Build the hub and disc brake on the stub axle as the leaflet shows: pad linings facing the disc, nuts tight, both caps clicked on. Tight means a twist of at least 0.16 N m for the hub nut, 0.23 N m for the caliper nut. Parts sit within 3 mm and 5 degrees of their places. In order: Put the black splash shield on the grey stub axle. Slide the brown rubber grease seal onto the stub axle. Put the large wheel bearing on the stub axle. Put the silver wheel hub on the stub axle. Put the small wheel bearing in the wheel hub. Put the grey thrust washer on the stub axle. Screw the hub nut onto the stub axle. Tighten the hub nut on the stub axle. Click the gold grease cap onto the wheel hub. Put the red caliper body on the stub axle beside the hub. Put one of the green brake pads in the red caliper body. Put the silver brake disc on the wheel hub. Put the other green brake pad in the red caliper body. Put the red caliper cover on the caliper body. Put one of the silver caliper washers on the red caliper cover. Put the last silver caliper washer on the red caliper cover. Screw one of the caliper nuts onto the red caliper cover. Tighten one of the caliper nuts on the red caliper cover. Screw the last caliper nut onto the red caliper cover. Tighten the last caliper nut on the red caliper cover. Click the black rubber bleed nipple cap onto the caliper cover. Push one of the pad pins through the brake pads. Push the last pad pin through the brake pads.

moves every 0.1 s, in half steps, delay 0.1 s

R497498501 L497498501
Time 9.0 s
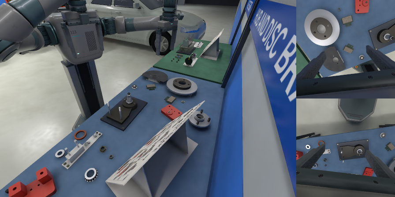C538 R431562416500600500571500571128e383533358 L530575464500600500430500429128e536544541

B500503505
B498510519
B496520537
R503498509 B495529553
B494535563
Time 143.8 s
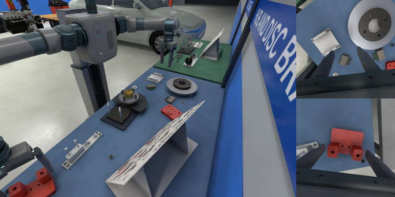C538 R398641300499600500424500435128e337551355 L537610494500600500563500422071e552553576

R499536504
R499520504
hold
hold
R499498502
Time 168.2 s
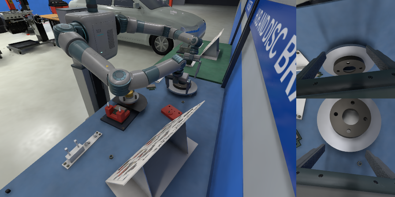C538 R556637451519591536588500453128e470582384 L584637501481592465588500452128e545572593

hold
hold
R497498497
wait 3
R496500499 L498500499e501512496
R497516497 L500516500
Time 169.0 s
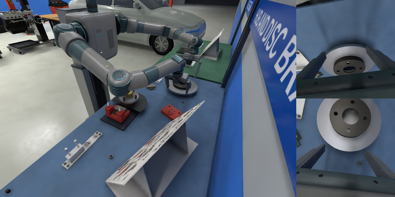C538 R556637450519591536588500452128e470582383 L584637501481592465588500452128e545572593

R497532497 L502532501
R499546497 L502546501
R499550497 L500550500
R498544499 L498546499
R499534502 L497534497
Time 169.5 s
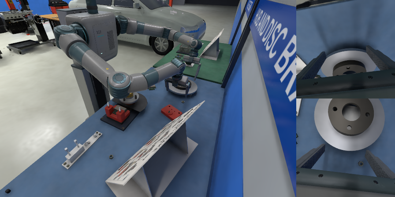C538 R556645450519591536588500453128e469587384 L585645501480592465588500452128e545576592

R500522508 L494520492
R505510512 L492510487
R507502517 L487504481
R509498519 L486498479
R508496521 L486496479
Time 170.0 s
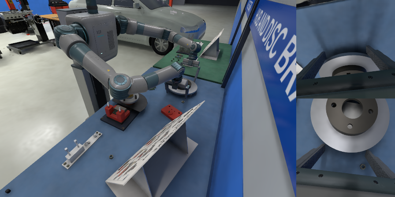C538 R557649452519591536588500453128e470589386 L584648499481592465588500452128e545578591

R509494519 L486492477
R509492524 L484490472
R511490526 L482490469
hold
hold
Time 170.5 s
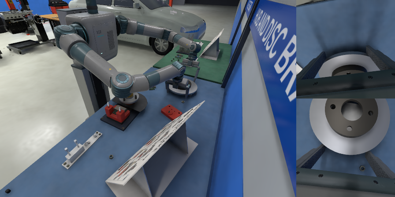C538 R558649452518593534588500453128e472588388 L583648499482593467588500452128e545577590

R510490528
hold
hold
R510472528 L480472469
R506454527 L477454468
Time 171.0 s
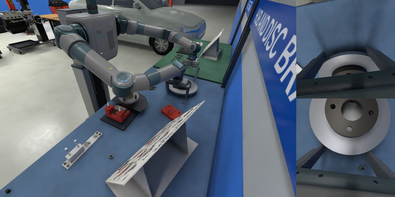C538 R558649452517593533588501453128e472587388 L583648499482593468588500452128e545577590

R492430525 L463430465
R473404525 L444406464
R449396522 L422398461
R433402521 L406404460
R423416520 L396418459488502505500
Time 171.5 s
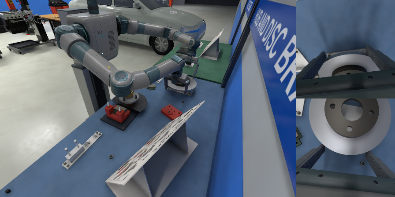C538 R551638451516593532588500453128e469582382 L576637498483594469588500452128e545572594

R419426519 L390428457
R415432517 L386436456
R411436516 L382440457e499484510
R407440515 L378444455e501486504
R407446515 L378448455
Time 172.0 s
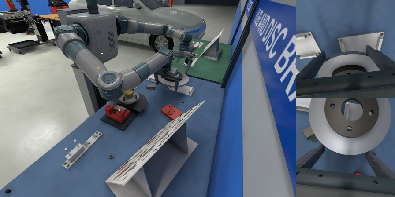C538 R533629449517593531588500453128e459579371 L558628496483594469588500452128e544569598

R405448514 L376450453
R408450513 L379452452
R408452507 L378454447
R409454503 L379456443
R411458495 L379458437
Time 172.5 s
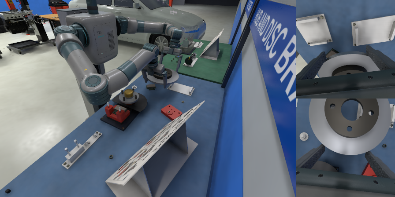C538 R513623445517594531588500453128e448577361 L539623492483594469588500452128e544567598

R413460490 L383460432
R415462484 L385462424
R419464479513500493500 L389464419
R421468471 L391466412
R425470466 L395470406
